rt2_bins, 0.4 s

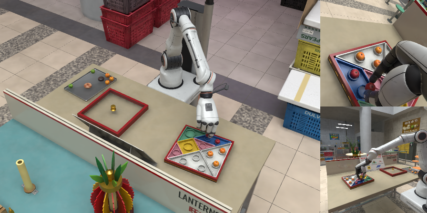R 445 485 68, 0 0 -100, 77 63 0, 9, tips 22 45 177, 22 86 178, 10 64 89, -14 60 80, -31 59 73. Base. Camera 1650 963 1348, -63 -41 -66, -56 83 2

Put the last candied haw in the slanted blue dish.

0 128 129 125 128 128 128 255 129 125 129 128 131 129 128 128 129 129 129 128 128 128 128 128 128 128
